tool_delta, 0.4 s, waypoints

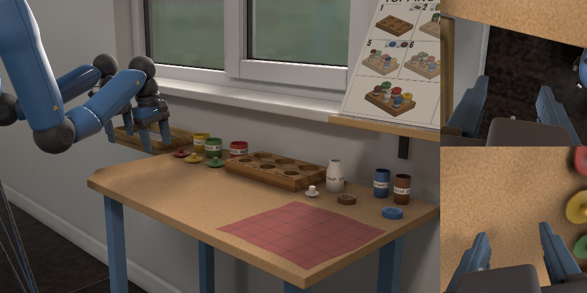R -188 370 1470, 13 98 11, 71 -17 68, 58. L -319 373 1608, 13 99 11, -72 17 -68, 58. Base. Camera 447, 0 25 97, 100 1 0

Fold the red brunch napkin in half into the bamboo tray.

R500500500500500500500 L500500500500500500500 B496424499
